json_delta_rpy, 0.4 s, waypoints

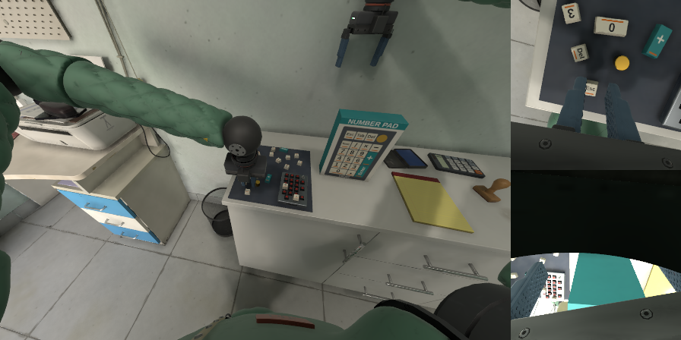R 741 -405 327, 0 0 -100, 0 -100 0, 110. L 507 -27 49, 20 -6 -98, -26 -97 0, 22. Camera 142 -10 465, 71 -8 -70, -11 -99 0

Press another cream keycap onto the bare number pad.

{"right": {"position": {"x": 0.8, "y": -0.5, "z": -1.1}}, "left": {"position": {"x": 0.3, "y": 2.8, "z": -4.0}, "rotation": {"roll": 0.4, "pitch": 0.0, "yaw": 0.1}}}
